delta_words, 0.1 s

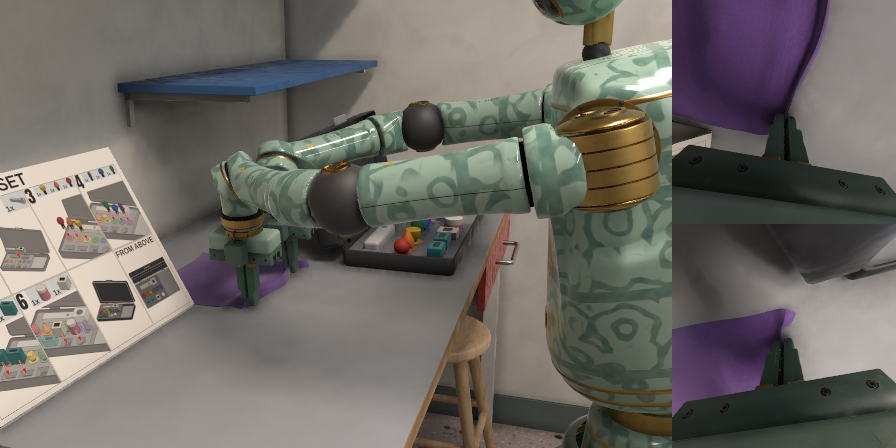R -91 454 1321, 8 97 22, 95 0 -31, 3. L -151 454 1157, 3 99 10, 95 0 -32, 3. Base. Camera 469, 0 27 96, 100 1 0

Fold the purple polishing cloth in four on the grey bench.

R right 8 up 4 near 4 tipaway 0 open 3 L right 8 up 4 near 4 tipaway 0 open 3 B500500500
